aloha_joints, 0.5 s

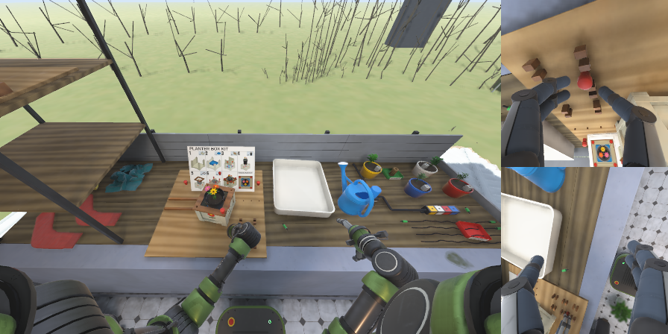R joints 46 -23 142 43 -76 119, 372 -390 254, 37 -18 -91, -91 -29 -31, 124, tips 0 -71 145, 12 70 147, -12 70 147. L joints -36 -2 97 -42 -91 -71, 461 50 58, 26 -10 -96, 36 93 0, 42, tips 0 30 145, 12 -29 147, -12 -29 146. Torso joints 840. Base. Head 0 46. Camera 113 -1 928, 70 0 -72, 0 -100 0
[-0.624, -0.042, 1.685, -0.739, -1.585, -1.242, 0.33, 0.000, 0.030, 0.145, 0.012, -0.029, 0.147, -0.012, -0.029, 0.146, 0.804, -0.395, 2.478, 0.746, -1.322, 2.072, 0.98, 0.000, -0.071, 0.145, 0.012, 0.070, 0.147, -0.012, 0.070, 0.147, 0.840, 0.000, 0.000, 0.000, -0.001, 0.798]

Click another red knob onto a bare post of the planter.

[-0.624, -0.038, 1.632, -0.739, -1.555, -1.203, 0.30, 0.000, 0.026, 0.145, 0.012, -0.025, 0.147, -0.012, -0.025, 0.146, 0.805, -0.395, 2.478, 0.746, -1.322, 2.072, 0.98, 0.000, -0.071, 0.145, 0.012, 0.070, 0.147, -0.012, 0.070, 0.147, 0.840, 0.000, 0.000, 0.000, 0.000, 0.798]
